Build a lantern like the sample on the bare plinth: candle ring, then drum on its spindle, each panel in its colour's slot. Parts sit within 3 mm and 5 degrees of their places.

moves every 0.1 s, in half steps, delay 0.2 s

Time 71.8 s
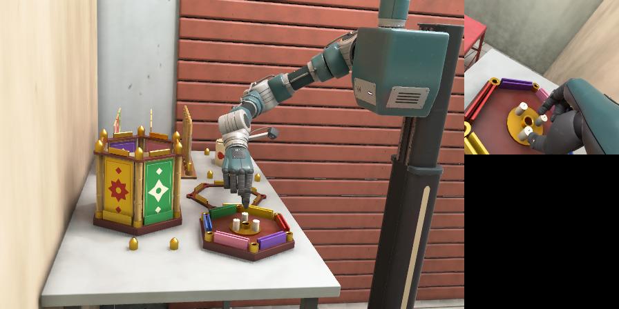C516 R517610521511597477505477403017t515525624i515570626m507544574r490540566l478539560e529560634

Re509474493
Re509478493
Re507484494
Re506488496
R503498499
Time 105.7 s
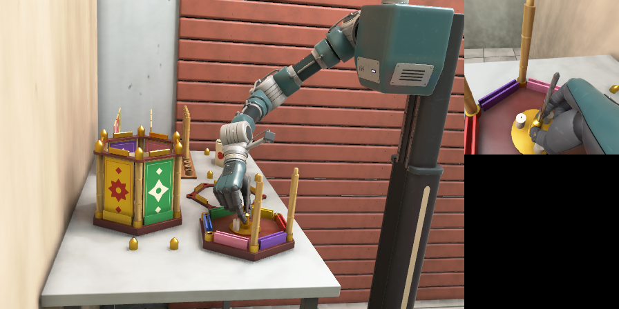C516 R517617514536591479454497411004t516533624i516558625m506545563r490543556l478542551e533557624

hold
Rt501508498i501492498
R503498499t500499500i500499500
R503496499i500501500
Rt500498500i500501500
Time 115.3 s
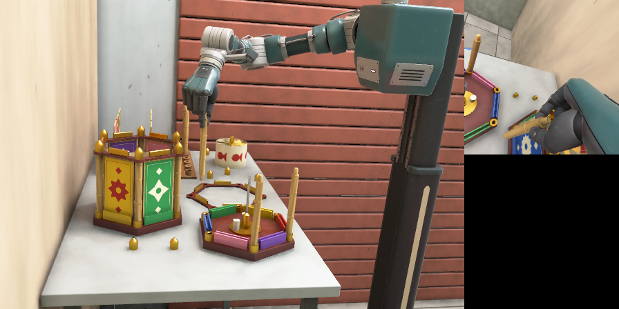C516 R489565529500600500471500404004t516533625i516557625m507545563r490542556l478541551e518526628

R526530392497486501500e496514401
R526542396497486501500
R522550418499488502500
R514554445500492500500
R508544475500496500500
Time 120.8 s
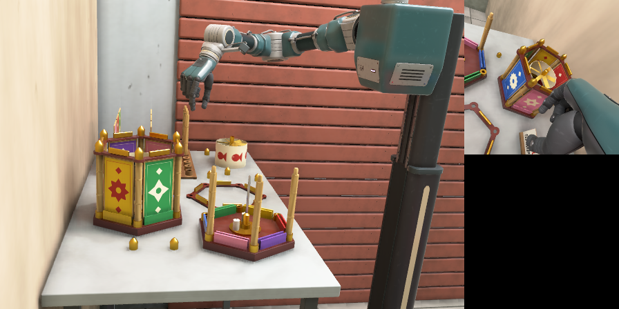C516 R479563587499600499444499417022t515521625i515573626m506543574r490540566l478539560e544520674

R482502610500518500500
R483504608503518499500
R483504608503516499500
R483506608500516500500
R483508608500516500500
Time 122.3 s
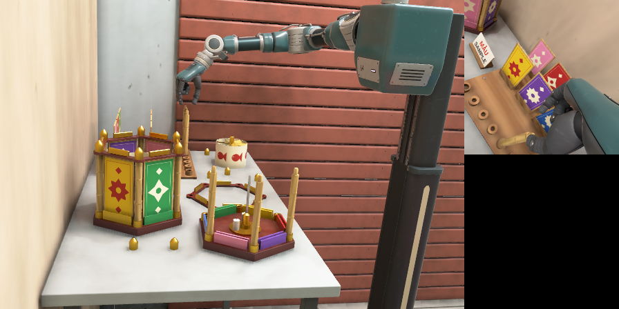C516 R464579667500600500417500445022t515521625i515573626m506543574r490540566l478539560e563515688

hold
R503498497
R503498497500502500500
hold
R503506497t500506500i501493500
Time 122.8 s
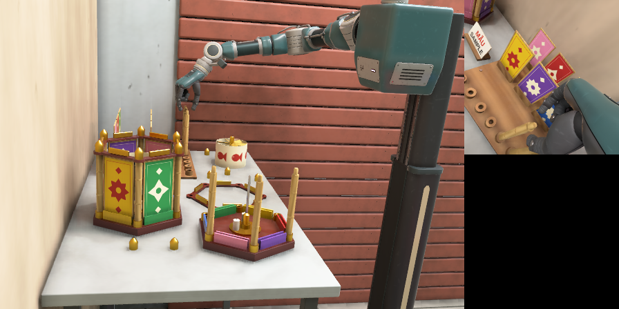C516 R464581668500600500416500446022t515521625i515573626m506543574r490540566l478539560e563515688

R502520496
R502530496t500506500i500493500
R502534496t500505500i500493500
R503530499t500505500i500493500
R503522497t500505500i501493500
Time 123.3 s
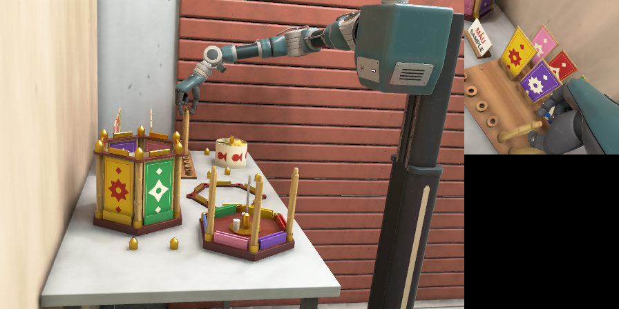C516 R463587668500600500416500446011t515528625i515565626m506543574r490540566l478539560e562517687

R503512497t500505500i501493500
Rt500506500i501493500
Rt500506498i501492497
R503498499t501513495i502487494m500500497r500500497l501500498
Rt502518493i503482492
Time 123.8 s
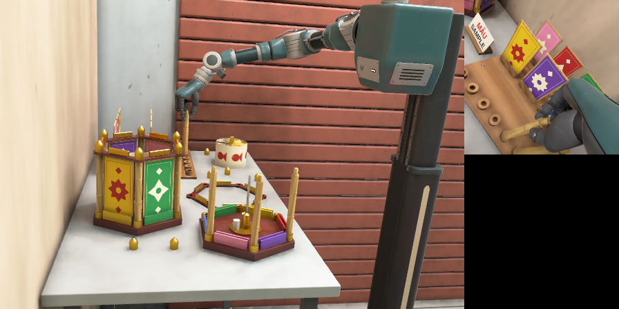C516 R464590668500600500416500446004t515532625i516557626m506544574r490540566l478539560e562519686

R503494499i503484493m500500497r500500497l501500497
R502490496t502519494m500500497r500500497
R502486496t501515495i501486495m500500497l501500498
R503474497t501510497i499491497m500500497r500500497l500500498
R503456497t502508498i500492498m500500497l500500498
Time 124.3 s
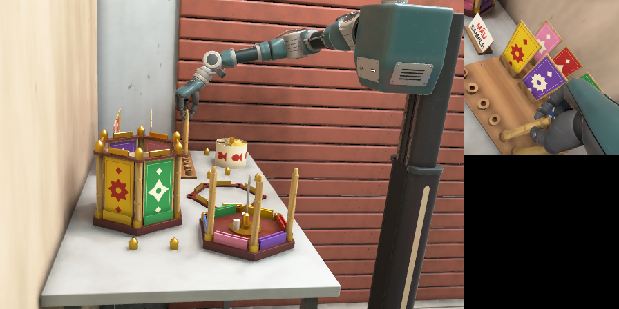C516 R464589668500600500416500446002t515533624i517557625m506544569r490540562l479539556e562518686

R511438485502498501500m500500497r500501497l500500498
R524430464500492500500m500500497l500501498
R536430441500488500500i501491497m500500497r500501498
R545440424500486500500
R551452411500486500500t501510497i501490496m500501498r500501498l500501499
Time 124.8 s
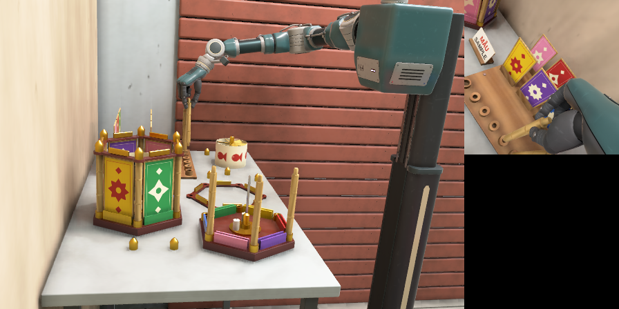C516 R468573660499600500419500441003t516532624i516558626m506544564r490541558l478540553e566512689

R554464403498484499500t501512497i502488496
R553472401498484499500t501514496i502487495l500501499
R553480399500482500500t502516495i503485494r499501499
R554486397500482500500t502517494i503483493l500500499
R553492394498482499500t502518494
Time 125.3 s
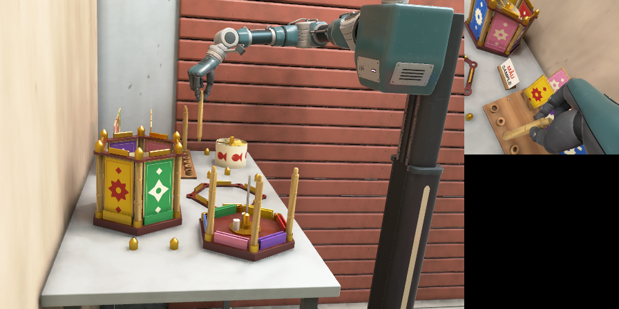C516 R482566636499600500428500430003t516533624i516557626m506545563r490542556l478542552e570509691

R552498396498482499500
R552500396500482500500t501512496i502488496e476510490
R554500397500480500500t501508498i501492498e472510488
R554500397498480499500
R556502398498480499500
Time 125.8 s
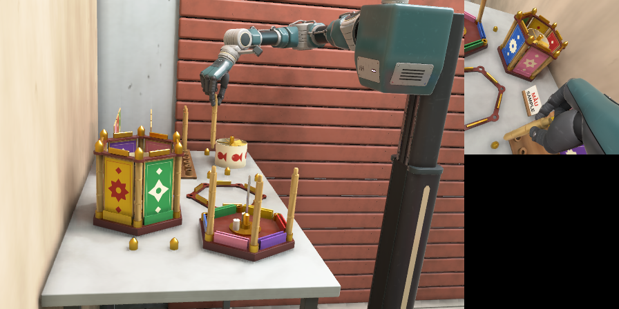C516 R495565610499600500441499419004t516533624i516558626m506545563r489543556l478541551e566511689

R556500398500480500500
R556500398500480500500
R556500398500480500500
R556500398500482500500
R556500398500482500500
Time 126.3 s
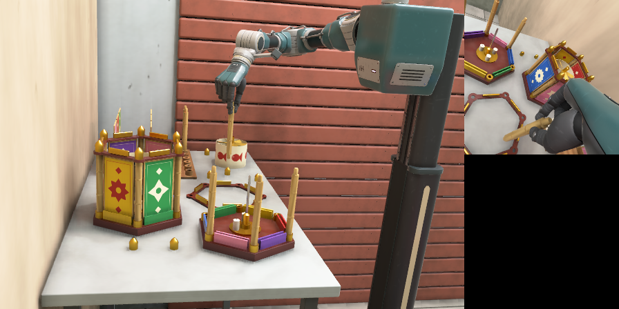C516 R509565584499600500456499410004t516533624i516558626m506545563r489543556l478541551e554519682

R558500398500482500500
R558502398500482500500e437532434
R558504398500482500500e437530428
R557508400500482500500
R559512401498482499500
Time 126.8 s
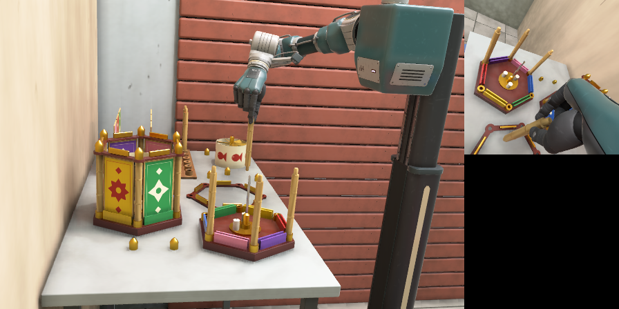C516 R523566559500600500470500405004t516533624i516558626m506545563r489543556l478541551e538528666

R559518401498484499500
R556528404500486500500
R551538411500486500500
R542546431500488500500
R529550456499490502500t501510497i502489496
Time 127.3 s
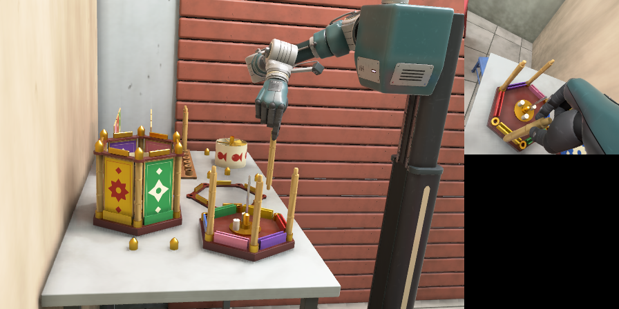C516 R536572537500600500482500402004t516533624i516558626m506545563r489543556l478541551e527539641

R516540478499494502500t501512496i502488495
R508522492t501510497i502490496
Rt501508498i501492497
hold
hold
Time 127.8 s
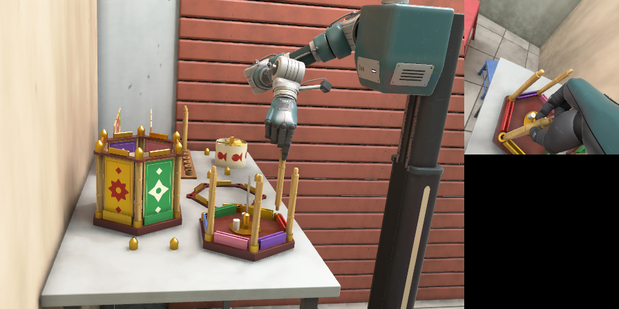C516 R540580531500600499487499401004t516532624i516557626m506545563r489543556l478541551e528544636

R503500497m500500501r500500501
R503504497
R503510497497500501500
R503512499
R503512499
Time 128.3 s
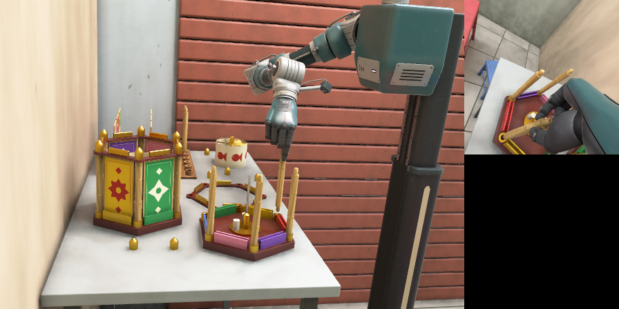C516 R540581531500600498487498401004t516532624i516557626m506545564r490543557l478541551e528545636

R503510499
R503510497
R503510499
R503514499t501511497i502491497
R501514498t501512496i502489496m500500499r500500499
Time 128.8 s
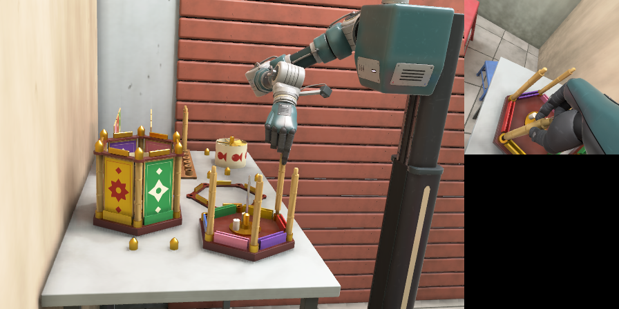C516 R540584531499600498487498401000t516536624i517553624m506545564r490543557l478541551e529546637

R501512498t500508497i501493497
R503510499t499496502i499504502m500499511r500498509l501498509
R503506499t499498502i500502502
Rt499500502i500501502
Rt499504500i500497500
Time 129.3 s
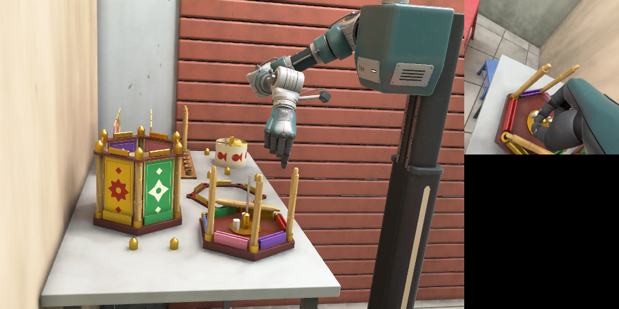C516 R540586531499600498487498401000t515537624i517554625m506544573r490540565l479539559e530547637

R503500499t500505500i500497500
Rt500504500i500499500
R503498499t500497501i499505501
Rt500487500i499515501
Rt500484500i498519501
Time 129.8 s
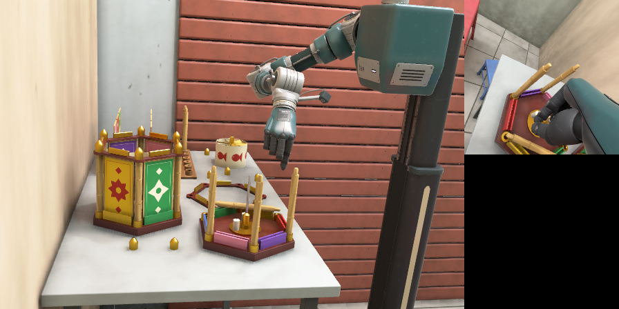C516 R540586531499600498487498401000t515538625i516553626m506544574r490541566l478539560e530547637

R503498497t500485499i499519500
R503496499i500508498
R503486499
R501462498
R500438500
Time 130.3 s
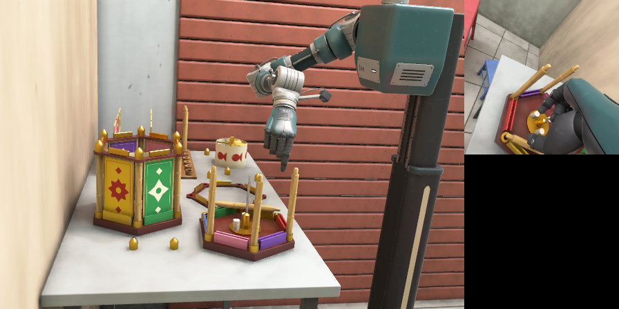C516 R540584531499600498487498401021t515522624i515572625m506544575r490541566l478539560e530547637

R496426509502506501500
R487426525502510501500
R475436550504516502500
R462448575503520503500
R453464591503522503500
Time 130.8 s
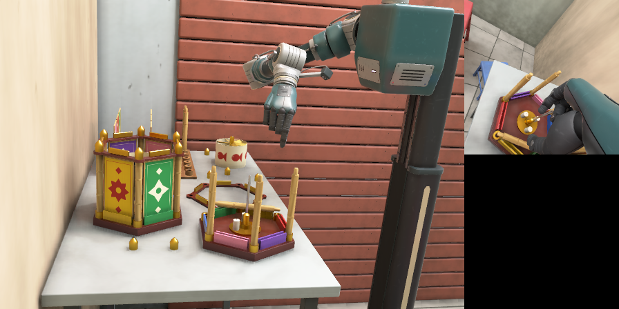C516 R537568536499600499481499402021t515522624i515572625m506544575r490541566l478539560e526539640

R449476596506522502500
R448486598506524502500
R449492596506524502500
R448496598505526504500e559458586
R448500598505526504500
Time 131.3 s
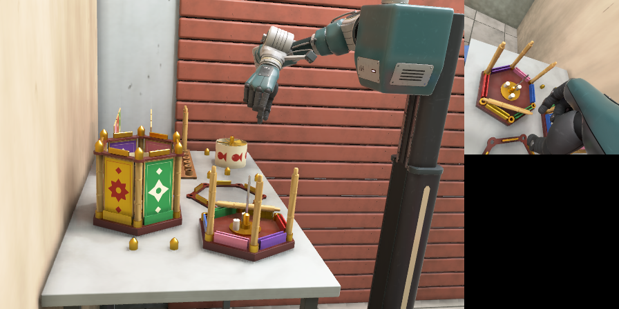C516 R522562564496600503459501409021t515522624i515572625m506544575r490541566l478539560e536529663

R449504600505528504500
R449506600505528504500
R449504600507528505500
R452504599507528503500
R452502599505530504500
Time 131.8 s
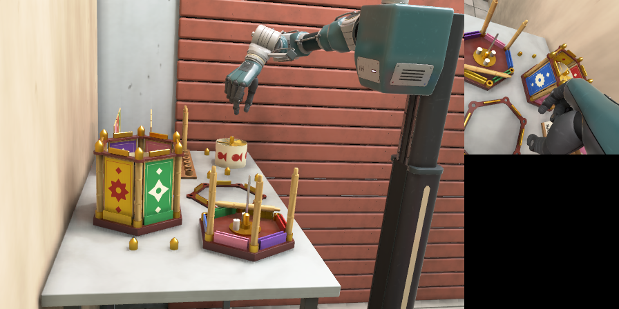C516 R509563587494600508440503420021t515522624i515572625m506544575r490541566l478539560e552520681

R452500599505530504500
R451500601505530504500
R449500600507530505500
R451502601507530505500
R452502599505528504500
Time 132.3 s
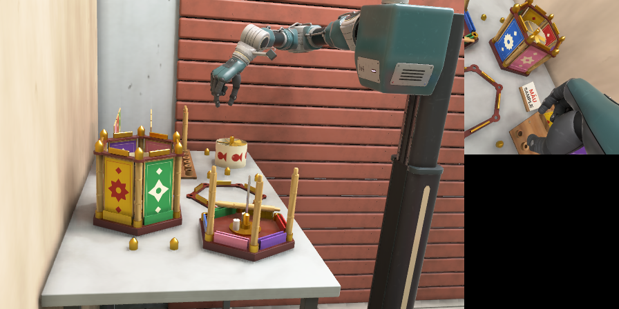C516 R494564616494599514419504441021t515522624i515572625m506544575r490541566l478539560e565512689

R452502599505528504500
R450504598505528504500
R451506601507528505500
R451508601507528505500
R452510599505526504500
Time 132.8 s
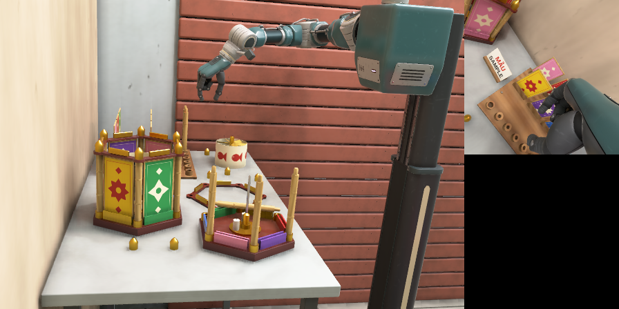C516 R481565642495598520407503463021t515522624i515572625m506544575r490541566l478539560e571509692

R450512598505526504500
R450516598505524504500
R453524595505524504500
R455536592505522504500e482514492
R459544582505520504500e474516489
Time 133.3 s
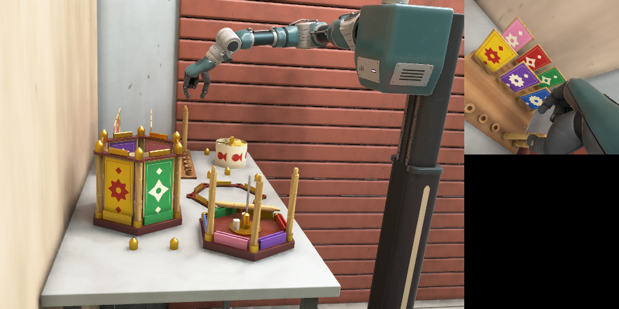C516 R469569665497597523402502482021t515522624i515572625m506544575r490541566l478539560e570510691

R471552559503516503500
R483552534504512502500
R495534513
hold
hold
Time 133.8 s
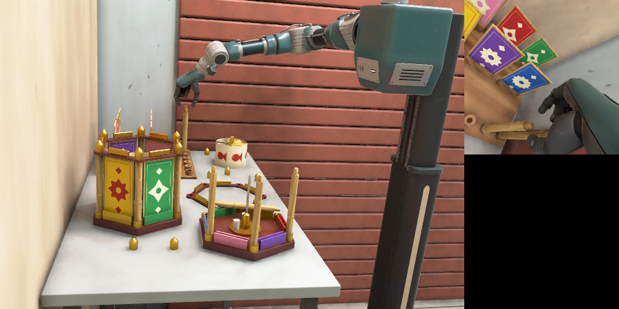C516 R461581680499597526400501495021t515522624i515572625m506544575r490541566l478539560e565514689

hold
hold
hold
R502496496
hold
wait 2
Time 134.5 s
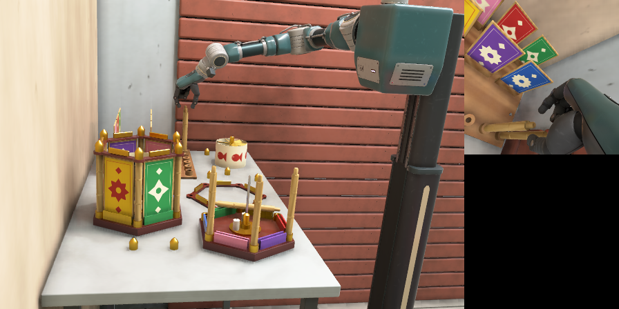C516 R461581679499596526400500494021t515522624i515572625m506544575r490541566l478539560e565514689

R503514499499502502500t500505500i499497500
R503528499t500506500i499496500
R504536500t500506500i500496500
R503532499t500505500i500495500
R503526497t500504500i500495500
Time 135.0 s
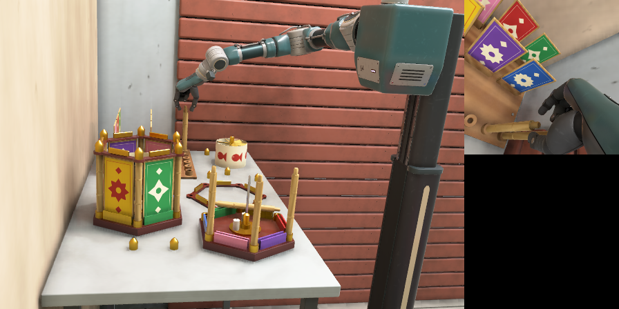C516 R461587680498597526400500495014t515527624i515568625m506544574r490541566l478539560e564516688

R503518497t500504500i500495500
R503508497t500504500i500495500
Rt500504500i501495500
Rt500499500i501495500
Rt500499500i501495500
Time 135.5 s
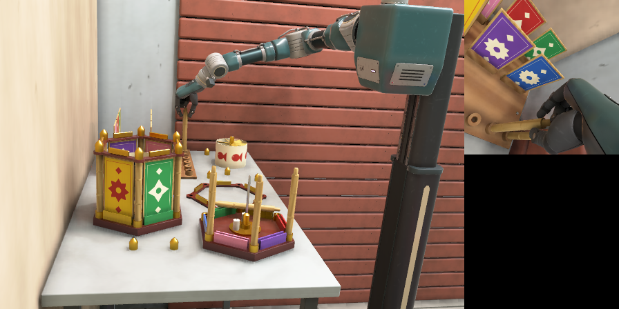C516 R461590679498597526400499495005t515532625i516561626m506544574r490541566l478539560e564517688

R503498499t500505499i500496499
R503494499t501513496i501491496m500500497r500500498l500500498
R503490499t502520493i502486494r500500497l501500497
R502482496m500500497
R503464497t502517494i503485494m500500497r500500497l501501497
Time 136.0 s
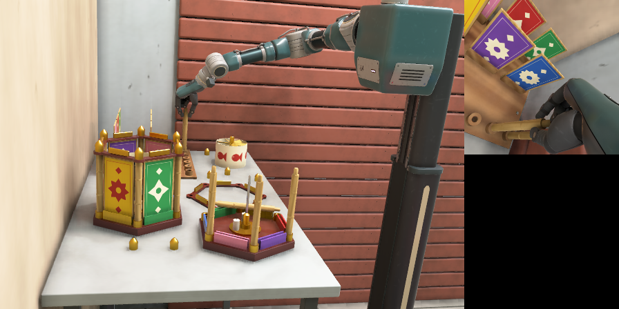C516 R461589679498597526400500495003t515534624i516559625m506544572r490541563l479539558e564517688

R503446493500496500500t502516495m500500497r500500497
R507436473500490500500m500500497l500500498
R514436447500486500500m500500497r500501497l500500498
R519444419500482500500
R522454401500478500500m500500497r500501497l500501498
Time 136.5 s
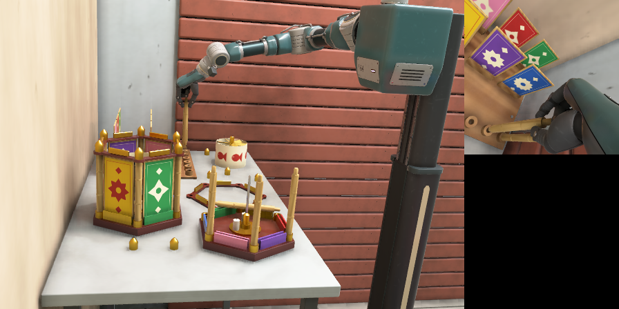C516 R463576673496597526401499488003t515534624i517559625m507544567r490541559l479540554e566513689

R522466390500476500500
R523474388500474500500t503516494m500500497r500501498l500501498
R524480386500472500500
R526484387500472500500e480502491
R527488385498472499500e473506487
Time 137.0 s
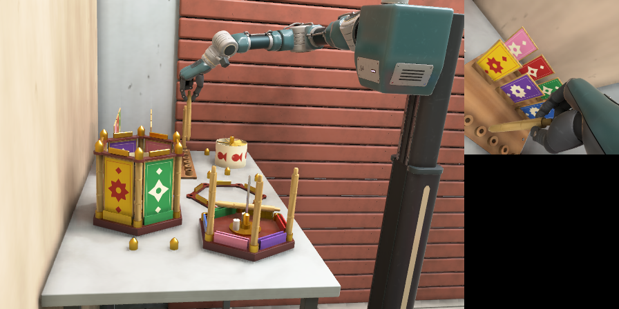C516 R468568645490596525406499466002t515534624i517559625m507544564r490542557l478541552e565513689

R524490386498472499500
R525494385501470498500
R526494387500470500500
R527494385500468500500
R526496387500468500500
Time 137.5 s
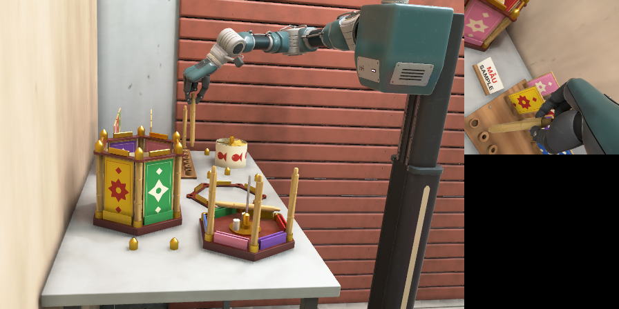C516 R474567619485597522416499445002t515534624i517559625m507544563r490542556l478541552e556517684

R524496386498470499500
R524496386498470499500e449520457
R524496386500468500500t504516495m500501499r500501499e448518454
R524498386500468500500e447518450
R524498386500470500500
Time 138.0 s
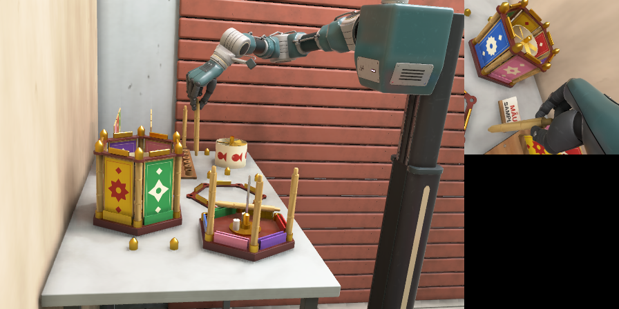C516 R480566587479597516437499423003t515534624i517559625m507545563r490543556l478541551e544523673

R524500386500470500500
R524500386500470500500
R524504386498472499500
R524506386497472501500
R523508388499472502500e459512422
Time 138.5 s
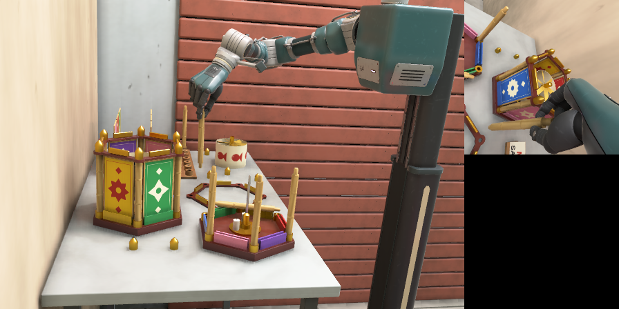C516 R486566558477597510459499409003t516534624i517559625m507545563r490543556l478541551e530529656

R523514388500474500500e462510419
R524520391500476500500
R523534395500478500500
R520542406497478501500
R515550433497482501500
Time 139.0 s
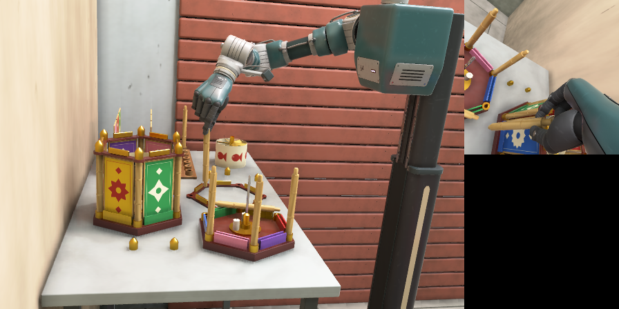C516 R491571533475597505478500403003t516534624i517559625m507545563r490543556l478541551e522533635

R511548463499488502500
R506532485
R504512495
hold
hold
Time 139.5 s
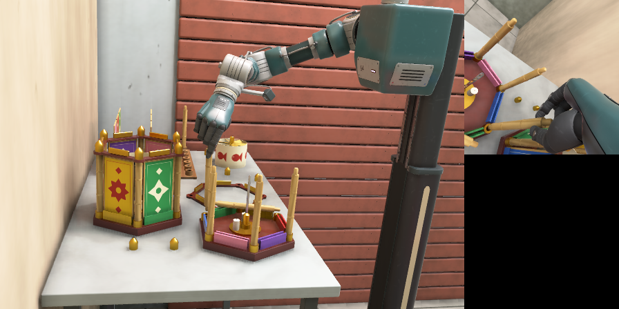C516 R493580524474597503487499401003t516534624i517559625m507545563r490543556l478541551e522537627

hold
R502502501
R501504503498500504500
R501508503
R502510501
R503510499
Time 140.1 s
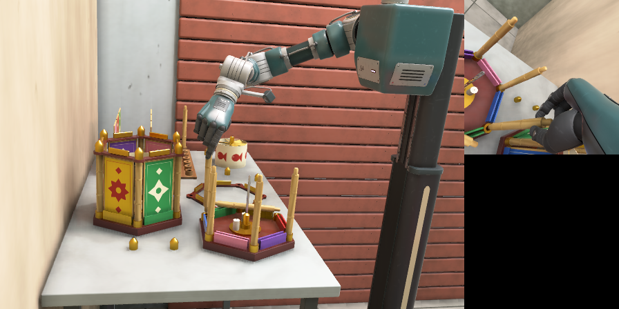C516 R493581524473596502487498401003t516534624i517559625m507545563r490543556l478541551e522538628

R503510497
R503510497
R503510499
R503510499
R503510499
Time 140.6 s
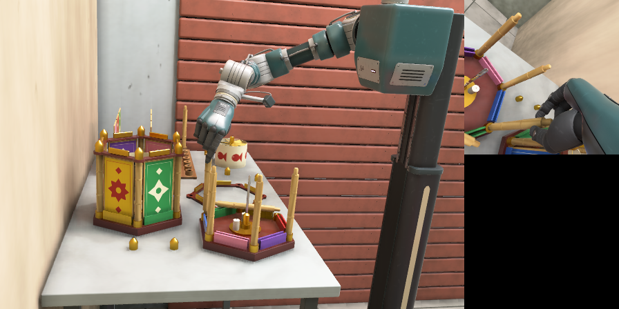C516 R493584524473596502487498401003t516534624i517559625m507545563r490543556l478541551e523540628

R503510499
R501510498
R501508498
hold
hold
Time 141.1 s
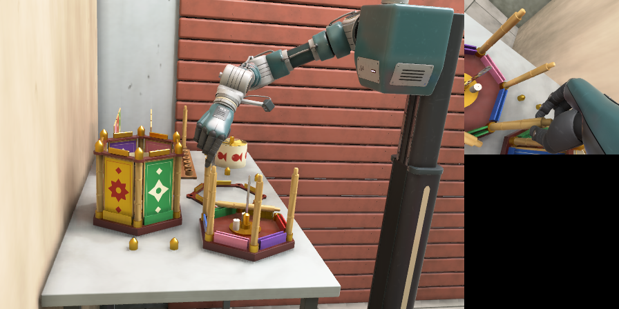C516 R492586524473596502487498401003t516534624i517559625m507545563r490543556l478541551e523541628

R503500499t503513496i501489496
R503498499t501504499i500496499
Rt500499500i500501500
R503496499t500499500
Rt500498500i500501500
R503490499t500498500i500502500
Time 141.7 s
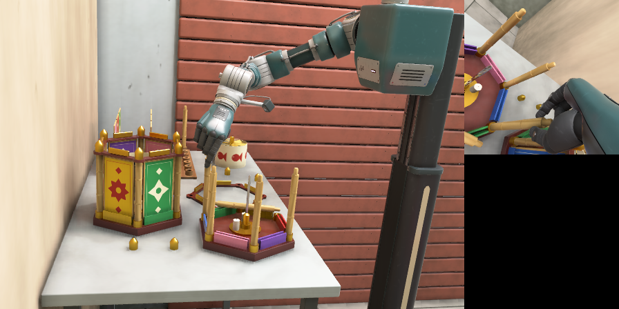C516 R493586524473596502487498401006t516532624i517561625m507545563r490543556l478541551e523541628

R503468497t500494500i500506500m500500502r500499501l500499501
R501440498t500490500i500510500r500499502l500499504
R500420506500502500500i499509500m500498507r500498506l500499503e482456507
R497416523500508500500m500498508r500499504l501498503
R490424550502512501500t499498500i499502500m500499508r500497504l501498503
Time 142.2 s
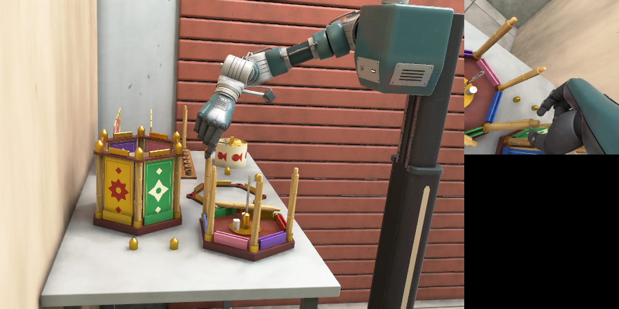C516 R492573525473596502486498401020t516522624i516571625m507544567r490541560l478540554e521536629

R483438575502514501500r500498503l501499503
R479452595500516500500r500499503
R478466604500516500500l501500502
R479478606501518498500m500500501r500500502l500500502
R477486605501518498500r500501502
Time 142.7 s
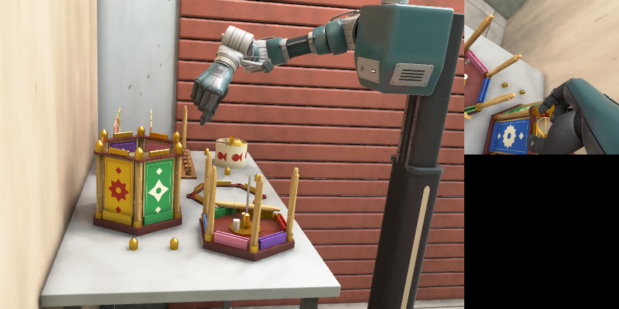C516 R487560548473596505473498404022t515521624i515572625m507544573r490539564l479539558e524528645

R477490607501520498500
R478492610502520501500
R479492611500520500500e551474574
R480492609500520500500
R480490609501522498500
